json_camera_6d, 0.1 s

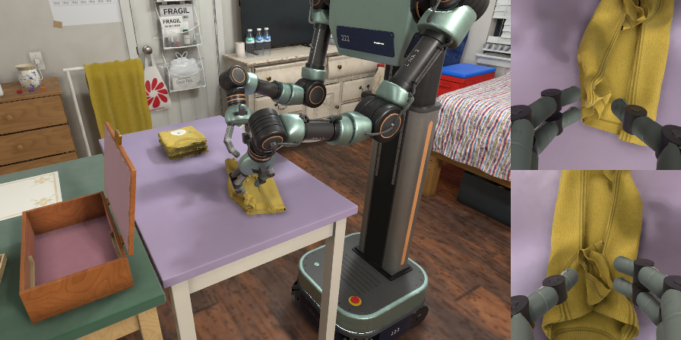R -35 -60 1151, 16 99 -1, -96 15 -24, 34, tips 0 -26 146, 12 25 147, -12 25 146. L -15 39 968, -17 53 83, 93 -20 32, 29, tips 0 24 145, 12 -23 147, -12 -22 147. Base. Camera 563, -3 -89 -46
{"right": {"position": [-0.035, -0.060, 1.151], "rotation": [0.234, -0.048, -0.971, -0.959, 0.151, -0.238], "gripper": 0.034, "thumb": [0.000, -0.026, 0.146], "index": [0.012, 0.025, 0.147], "middle": [-0.012, 0.025, 0.146]}, "left": {"position": [-0.015, 0.039, 0.968], "rotation": [-0.333, -0.824, 0.459, 0.927, -0.196, 0.321], "gripper": 0.029, "thumb": [0.000, 0.024, 0.145], "index": [0.012, -0.023, 0.147], "middle": [-0.012, -0.022, 0.147]}, "base": [0.000, 0.000, 0.000]}

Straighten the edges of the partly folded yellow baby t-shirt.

{"right": {"position": [-0.036, -0.060, 1.152], "rotation": [0.233, -0.050, -0.971, -0.959, 0.152, -0.238], "gripper": 0.034, "thumb": [0.000, -0.026, 0.146], "index": [0.012, 0.025, 0.147], "middle": [-0.012, 0.025, 0.147]}, "left": {"position": [-0.017, 0.038, 0.969], "rotation": [-0.333, -0.823, 0.461, 0.927, -0.196, 0.320], "gripper": 0.029, "thumb": [0.000, 0.024, 0.145], "index": [0.012, -0.023, 0.147], "middle": [-0.012, -0.023, 0.147]}, "base": [0.000, 0.000, 0.000]}
